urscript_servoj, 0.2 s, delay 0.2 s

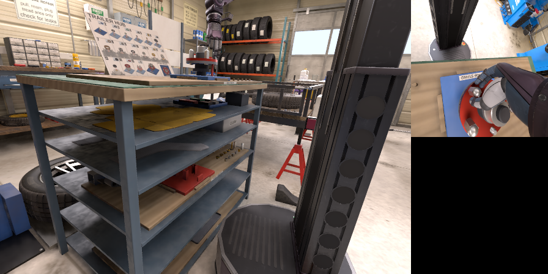R joints 74 49 -114 104 84 -51 -63, 382 -183 984, 17 -33 -93, -42 83 -37, 29, tips 11 18 104, 20 60 105, 5 60 105, -8 34 53, -18 33 48. Torso joints 893. Base. Camera 131 707 891, 28 -91 -30, -95 -31 5
servoj([1.2889, 0.8583, -1.9870, 1.8084, 1.4639, -0.8814, -1.0981])
rq_move(162)
set_thumb([0.011, 0.018, 0.104])
set_index([0.020, 0.060, 0.105])
set_middle([0.005, 0.060, 0.105])
set_ring([-0.008, 0.034, 0.053])
set_little([-0.018, 0.033, 0.048])
set_torso([0.893])
set_base([0.000, 0.000, 0.0000])

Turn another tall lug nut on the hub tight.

servoj([1.2935, 0.8622, -1.9863, 1.8133, 1.4647, -0.8850, -1.1009])
rq_move(136)
set_thumb([0.012, 0.014, 0.105])
set_index([0.020, 0.064, 0.105])
set_middle([0.005, 0.065, 0.106])
set_ring([-0.008, 0.034, 0.055])
set_little([-0.018, 0.033, 0.049])
set_base([0.000, 0.000, -0.0002])
